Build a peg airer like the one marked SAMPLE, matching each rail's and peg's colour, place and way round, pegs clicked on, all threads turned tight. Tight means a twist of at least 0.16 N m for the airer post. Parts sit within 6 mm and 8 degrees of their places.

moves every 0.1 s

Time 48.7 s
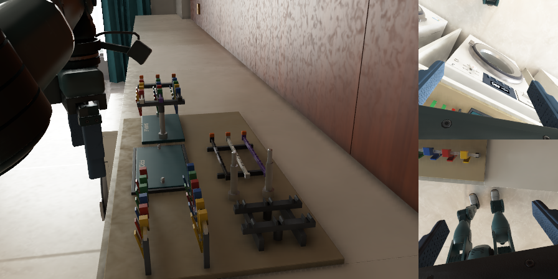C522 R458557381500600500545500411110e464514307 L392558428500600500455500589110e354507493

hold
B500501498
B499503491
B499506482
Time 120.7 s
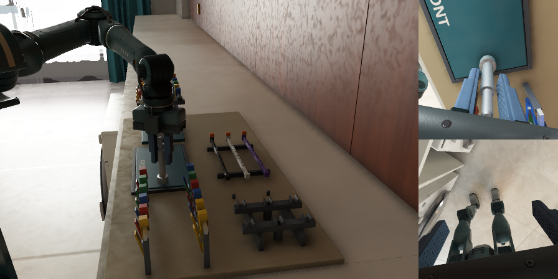C522 R410557333500600500442500419110e348514293 L472601469499600501595501470024e427528526

L500500500500501500476
hold
L500500500500500500500
hold
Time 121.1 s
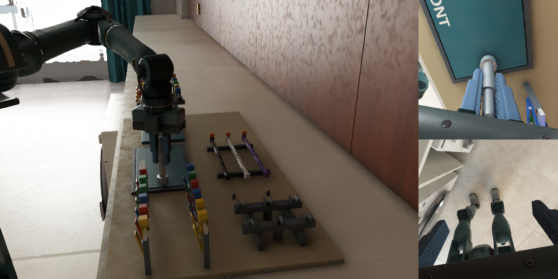C522 R410557333501600500442500419110e348514293 L471601469499600501595501470015e427528526

L501500500500503500500
L501500500500514500500
L501500500500527500500
L501500500500540500500
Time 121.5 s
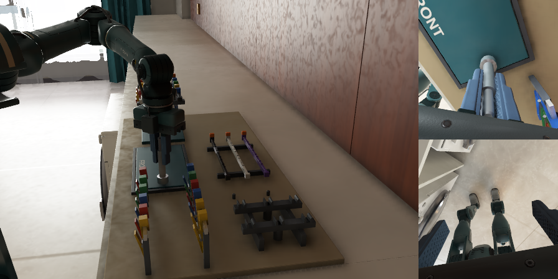C522 R410557333501600500442500419110e348514293 L471601469499600501583502444015e427528526

L501500500500549500500
L501500500500552500500e500502500
L501500500499552500500
L501500500499552500500
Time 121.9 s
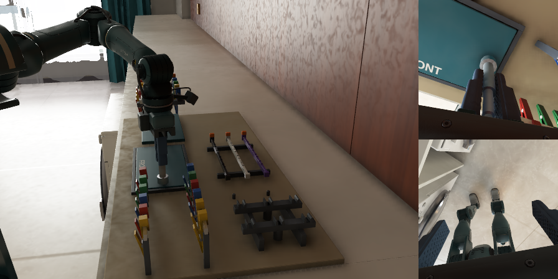C522 R410557333501600500442500419110e348515293 L471601469499600501522501402015e427528526

L501500500500553500500
L501500500500553500500
L501500500500553500500
L501500500500553500500e500504501
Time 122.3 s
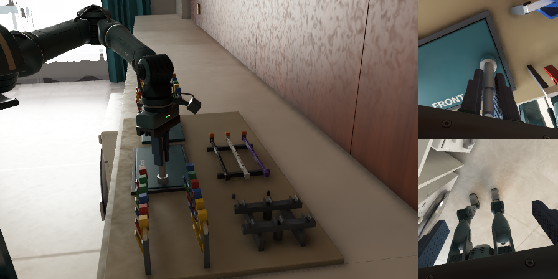C522 R410557333501600500442500419110e348515293 L471601469499600501446501416015e427528526

L501500500500552500500
L501500500500552500500
L501500500500552500500
L501500500500552500500
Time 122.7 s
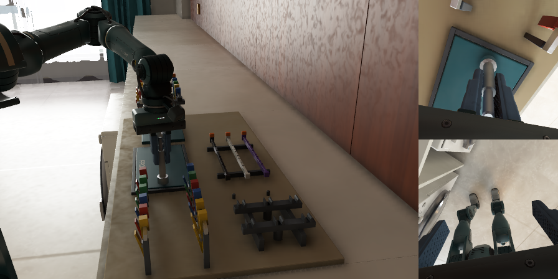C522 R410557333501600500442500419110e348514293 L471601469500600501403500477015e427528526

L501500500500552500500
L501500500500552500500
L501500500500552500500
L501500500500552500500e500502500
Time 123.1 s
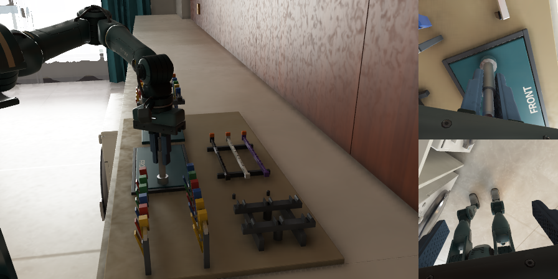C522 R410557333501600500442500419110e348514293 L471601469500600501415499552015e427528526

L501500500500552500500
L501500500500552500500
L501500500500552500500
L501500500500552500500
